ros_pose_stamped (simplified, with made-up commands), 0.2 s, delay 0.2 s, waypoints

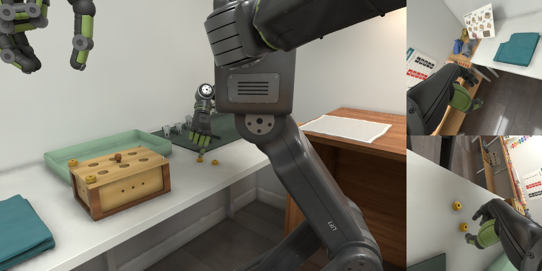R 223 -210 800, 26 11 -96, -37 93 0, 22, tips 15 21 124, 15 73 125, 6 43 74, -10 40 66, -21 39 60. L 206 481 1176, 1 0 -100, -94 -33 -1, 34, tips 15 -22 124, 23 -71 125, 7 -71 125, -10 -41 66, -21 -39 60. Base. Camera -26 768 1192, 22 -92 -31, -97 -22 -3
right_pose: {position: {x: 0.2234, y: -0.2103, z: 0.7997}, orientation: {x: -0.187, y: 0.972, z: 0.028, w: 0.141}}
right_gripper: {position: 0.0216}
right_thumb: {thumb_x: 0.0152, thumb_y: 0.0212, thumb_z: 0.1241}
right_index: {index_x: 0.0154, index_y: 0.0726, index_z: 0.1252}
right_middle: {middle_x: 0.0061, middle_y: 0.0431, middle_z: 0.0743}
right_ring: {ring_x: -0.0097, ring_y: 0.0402, ring_z: 0.0663}
right_little: {little_x: -0.0213, little_y: 0.0391, little_z: 0.0598}
left_pose: {position: {x: 0.2065, y: 0.4813, z: 1.1763}, orientation: {x: -0.817, y: 0.577, z: -0.004, w: 0.003}}
left_gripper: {position: 0.0337}
left_thumb: {thumb_x: 0.0150, thumb_y: -0.0224, thumb_z: 0.1242}
left_index: {index_x: 0.0234, index_y: -0.0709, index_z: 0.1254}
left_middle: {middle_x: 0.0066, middle_y: -0.0713, middle_z: 0.1254}
left_ring: {ring_x: -0.0099, ring_y: -0.0407, ring_z: 0.0656}
left_little: {little_x: -0.0215, little_y: -0.0388, little_z: 0.0595}
base: {forward: 0.0000, left: 0.0000, turn_left: 0.000}

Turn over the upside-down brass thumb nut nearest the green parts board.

right_pose: {position: {x: 0.2220, y: -0.2111, z: 0.7919}, orientation: {x: -0.183, y: 0.948, z: 0.049, w: 0.256}}
right_gripper: {position: 0.0217}
right_thumb: {thumb_x: 0.0153, thumb_y: 0.0210, thumb_z: 0.1241}
right_index: {index_x: 0.0150, index_y: 0.0725, index_z: 0.1255}
right_middle: {middle_x: 0.0060, middle_y: 0.0432, middle_z: 0.0736}
right_ring: {ring_x: -0.0098, ring_y: 0.0403, ring_z: 0.0654}
right_little: {little_x: -0.0214, little_y: 0.0391, little_z: 0.0595}
left_pose: {position: {x: 0.2064, y: 0.4803, z: 1.1765}, orientation: {x: -0.817, y: 0.577, z: -0.004, w: 0.003}}
left_gripper: {position: 0.0344}
left_thumb: {thumb_x: 0.0150, thumb_y: -0.0229, thumb_z: 0.1243}
left_index: {index_x: 0.0243, index_y: -0.0710, index_z: 0.1254}
left_ring: {ring_x: -0.0100, ring_y: -0.0407, ring_z: 0.0652}
left_little: {little_x: -0.0215, little_y: -0.0389, little_z: 0.0596}
base: {forward: 0.0000, left: 0.0002, turn_left: 0.000}
